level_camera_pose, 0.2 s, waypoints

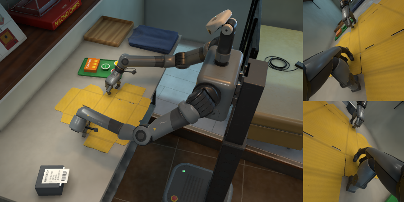R -218 1322 1431, -13 99 1, -66 -8 -75, 31, tips 17 14 109, 27 79 110, 6 44 75, -13 40 67. L -338 1321 1108, -11 99 9, -2 9 -100, 31, tips 16 -14 109, 27 -79 110, 6 -44 75, -13 -40 67. Base. Camera 2205, 2 70 71, 100 -2 0
R446830608487599501434492425031t500500500i500500500m500500500r500500500 L416830527489599509498509400031t500500500i500500500m500500500r500500500 B500500500

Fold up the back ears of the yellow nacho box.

R445831606487599500434491425032t501499501m500500499r500500499 L416831528489599509498509400031t501500500m500500499r500500499
